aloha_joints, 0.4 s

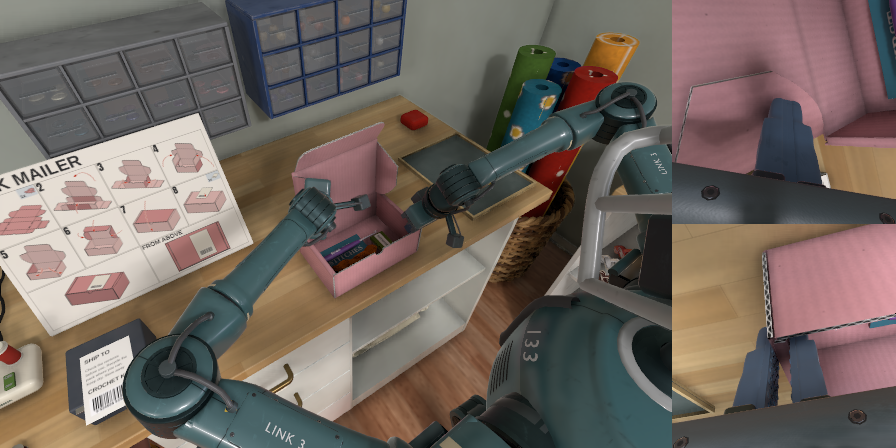R joints 112 35 -115 116 -105 68 -94, 478 -120 76, 42 -1 -91, 2 100 0, 10. L joints 103 38 -100 102 -111 47 -53, 585 66 159, 62 -39 -68, -50 47 -73, 0. Torso joints 427. Base. Camera 90 328 706, 58 -36 -73, -55 -83 -4
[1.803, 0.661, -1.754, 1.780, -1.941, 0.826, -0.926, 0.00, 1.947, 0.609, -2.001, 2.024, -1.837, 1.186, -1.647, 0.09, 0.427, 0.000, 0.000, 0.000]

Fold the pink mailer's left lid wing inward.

[1.777, 0.572, -1.747, 1.625, -1.930, 0.808, -0.980, 0.00, 1.946, 0.615, -2.000, 2.030, -1.840, 1.179, -1.658, 0.00, 0.427, 0.000, 0.000, 0.000]
